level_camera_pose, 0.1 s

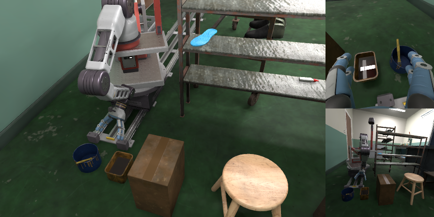R -366 992 951, -40 59 -71, -87 -1 49, 126, tips 18 -74 147, 18 74 147, -18 74 147, -18 -74 147. Base. Camera 1228, -5 66 75, 100 7 0
R408748488460559429413499549126t500500500i500500500m500500500r500500500 B500500500

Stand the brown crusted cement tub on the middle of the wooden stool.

R408753488460559430413499549126
